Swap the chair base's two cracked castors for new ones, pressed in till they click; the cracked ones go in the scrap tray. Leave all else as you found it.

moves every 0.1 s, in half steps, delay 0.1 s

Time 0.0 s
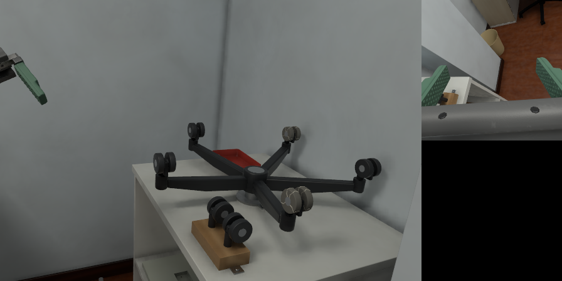C517 R431535367570550449429540442110e309467383

hold
B503501504
B511505513
B522510526
R507502502 B532515539
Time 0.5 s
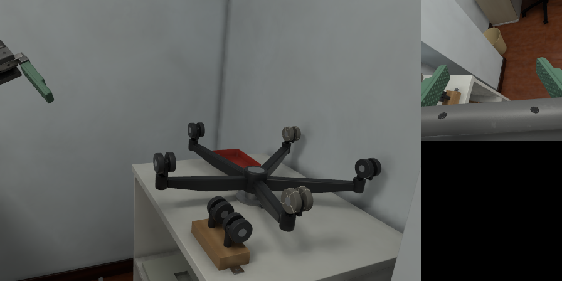C517 R434535370572549451431540440110e312467383

B541520550
B548524559
B553527565
B556528569
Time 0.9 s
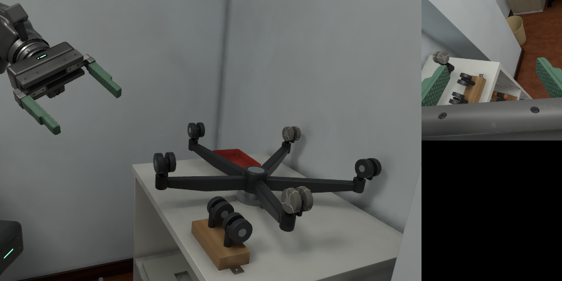C517 R458535392578550463441540430110e332467385

B557529571
B556529570
B553527566
B547524559
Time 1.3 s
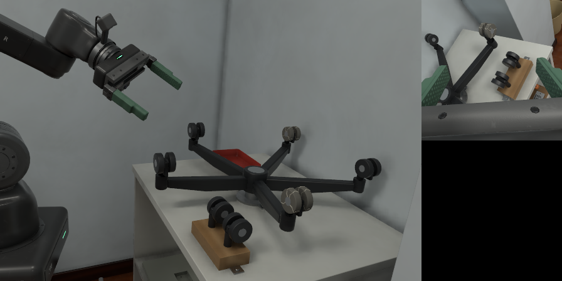C517 R482535427585550480458540419110e361467393

B541520550
B533516540
B523511528
B512506515
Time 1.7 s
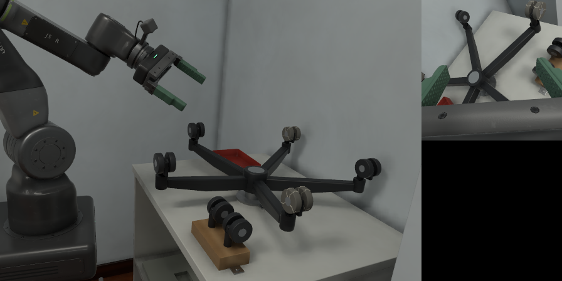C517 R495535453586550492470540413110e381467403

hold
hold
hold
hold
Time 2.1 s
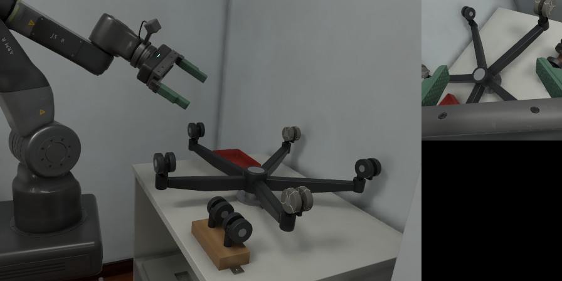C517 R495535456587550494471540413110e384467405

hold
R510506491505510506466
R518512478512520511500
R529518466520530517500
